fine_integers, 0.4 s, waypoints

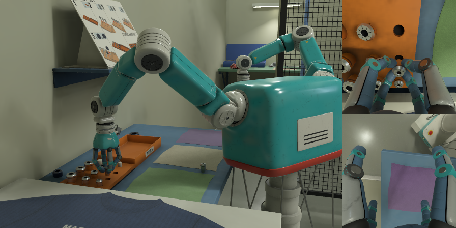R 434 -213 142, 0 0 -100, 0 100 0, 126, tips 0 -73 123, 72 0 123, 0 72 123, -72 0 123. L 254 581 55, 0 0 -100, -12 -99 0, 15, tips 0 14 122, 14 0 122, 0 -14 122, -14 0 123. Base. Camera -792 1021 488, 81 -54 -22, -56 -83 -1
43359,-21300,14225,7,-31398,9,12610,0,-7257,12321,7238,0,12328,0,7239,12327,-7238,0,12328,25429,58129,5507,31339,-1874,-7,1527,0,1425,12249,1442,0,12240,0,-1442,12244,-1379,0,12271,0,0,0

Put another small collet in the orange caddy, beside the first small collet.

43376,-21311,14213,7,-31405,8,12610,0,-7253,12323,7235,0,12329,0,7235,12329,-7235,0,12329,25424,58073,4499,31340,-1875,-2,37,0,755,11843,189,0,11680,0,-307,11692,-88,0,11626,0,3,-4
